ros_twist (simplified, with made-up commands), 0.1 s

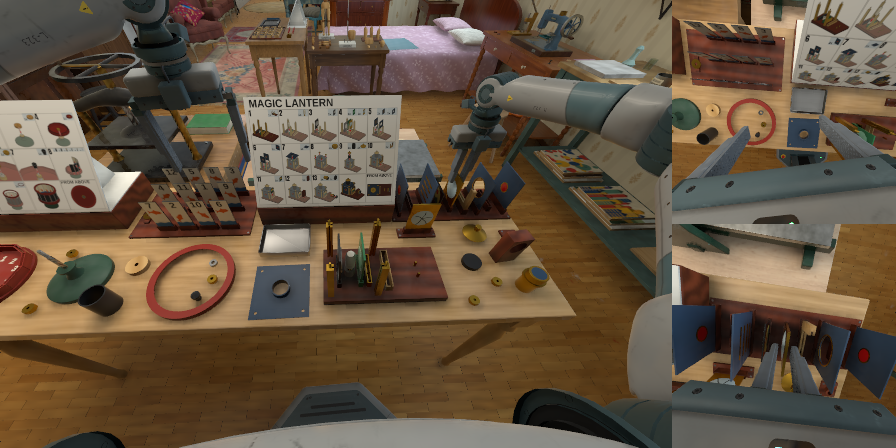R 713 -436 116, 0 -1 -100, -5 -100 1, 23. L 583 218 309, 0 0 -100, 18 -98 0, 128. Base. Camera 134 -7 607, 65 -5 -76, -8 -100 0

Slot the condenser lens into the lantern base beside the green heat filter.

right_twist: {linear: {x: 0.000, y: 0.000, z: 0.000}, angular: {x: 0.00, y: 0.00, z: 0.00}}
right_gripper: {position: 0.000}
left_twist: {linear: {x: 0.000, y: 0.000, z: 0.000}, angular: {x: 0.00, y: 0.00, z: 0.00}}
left_gripper: {position: 0.128}
cmd_vel: {linear: {x: 0.000, y: 0.000}, angular: {z: 0.00}}
